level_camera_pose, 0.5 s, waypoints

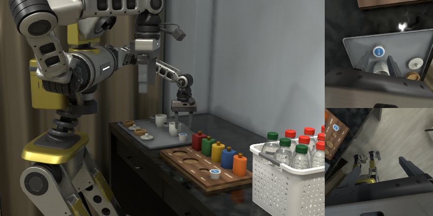R -35 184 1010, 0 100 0, -15 0 -99, 110. L 106 501 1706, 0 100 0, -99 0 -11, 49. Base. Camera 576, 1 24 97, 100 -2 0
R491546503500600500485500401110 L526625677500600500401500489049 B500500500

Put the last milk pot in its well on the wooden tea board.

L526636676
